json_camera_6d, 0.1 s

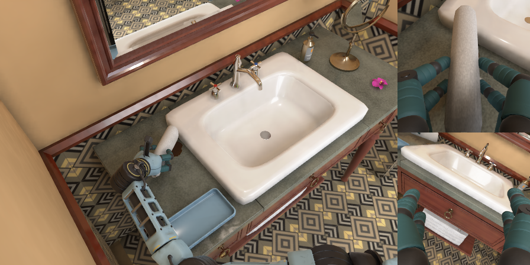R 601 113 877, -77 -32 56, 48 -86 17, 112, tips 19 -66 131, 19 66 131, -19 66 131, -19 -66 131. L -126 73 1031, 28 -21 94, 94 24 -23, 33, tips 18 25 129, 19 -24 130, -19 -25 130, -19 25 130. Camera 919, -3 -63 -78
{"right": {"position": [0.601, 0.113, 0.877], "rotation": [-0.426, -0.396, -0.814, 0.482, -0.860, 0.167], "gripper": 0.112, "thumb": [0.019, -0.066, 0.131], "index": [0.019, 0.066, 0.131], "middle": [-0.019, 0.066, 0.131], "ring": [-0.019, -0.066, 0.131]}, "left": {"position": [-0.126, 0.073, 1.031], "rotation": [0.179, -0.948, -0.263, 0.943, 0.242, -0.229], "gripper": 0.033, "thumb": [0.018, 0.025, 0.129], "index": [0.019, -0.024, 0.130], "middle": [-0.019, -0.025, 0.130], "ring": [-0.019, 0.025, 0.130]}}

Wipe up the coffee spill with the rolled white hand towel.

{"right": {"position": [0.601, 0.114, 0.876], "rotation": [-0.425, -0.395, -0.814, 0.482, -0.860, 0.166], "gripper": 0.112, "thumb": [0.019, -0.066, 0.131], "index": [0.019, 0.066, 0.131], "middle": [-0.019, 0.066, 0.131], "ring": [-0.019, -0.066, 0.131]}, "left": {"position": [-0.122, 0.084, 1.048], "rotation": [0.179, -0.948, -0.264, 0.943, 0.242, -0.229], "gripper": 0.018, "thumb": [0.018, 0.005, 0.122], "index": [0.019, 0.010, 0.113], "middle": [-0.019, 0.009, 0.114], "ring": [-0.019, -0.010, 0.112]}}
